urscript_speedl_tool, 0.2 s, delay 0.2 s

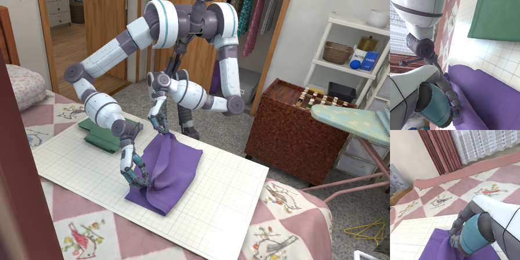R -82 887 866, 75 60 -29, -41 8 -91, 0, tips 21 53 151, 29 72 154, 5 68 153. L -33 854 1199, 57 74 -36, 56 -2 83, 0, tips 22 -50 152, 29 -69 155, 6 -67 152. Base. Camera 978, 8 57 82, 99 -14 0

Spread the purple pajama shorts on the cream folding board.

speedl(in_tool([-0.049, 0.001, 0.001, -0.07, 0.21, -0.06]), a=5) # right
rq_move(255) # right
set_thumb([0.000, 0.000, 0.000]) # right
set_index([0.000, 0.000, 0.000]) # right
set_middle([0.000, 0.000, 0.000]) # right
speedl(in_tool([0.089, -0.003, 0.021, -0.08, -0.24, 0.03]), a=5) # left
rq_move(255) # left
set_thumb([0.000, 0.000, 0.000]) # left
set_index([0.000, 0.000, 0.000]) # left
set_middle([0.000, 0.000, 0.000]) # left
set_base([0.000, 0.000, 0.00])
